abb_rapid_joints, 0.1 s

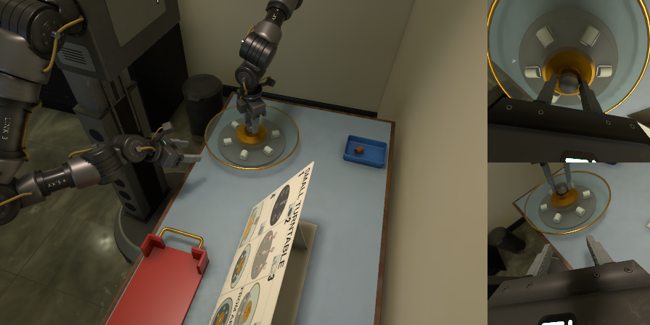R joints -8 47 -43 133 -23 -32 -148, 291 -113 891, 38 71 -59, 88 -47 0, 66. L joints 78 12 -112 106 -70 -18 55, 403 93 861, 0 0 -100, 78 -62 0, 43. Torso joints 835. Base. Camera 756 -706 1665, -29 59 -75, 91 41 -3
T_ROB_R: MoveAbsJ [-7.5,47.2,-42.7,133.2,-23.2,-31.6,-148.4], vmax, fine, tool0;
T_ROB_R: g_MoveTo 65.6;
T_ROB_L: MoveAbsJ [77.7,12.0,-111.8,106.3,-69.5,-18.4,54.7], vmax, fine, tool0;
T_ROB_L: g_MoveTo 43.4;
Set_torso [835.0];
Set_base [0.0,0.0,0.0];

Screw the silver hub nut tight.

T_ROB_R: MoveAbsJ [-7.5,47.2,-42.7,133.3,-23.3,-31.7,-148.3], vmax, fine, tool0;
T_ROB_L: MoveAbsJ [77.4,12.0,-111.3,106.3,-70.2,-18.6,84.8], vmax, fine, tool0;
T_ROB_L: g_MoveTo 42.9;
Set_torso [834.1];
Set_base [-0.1,0.0,0.0];
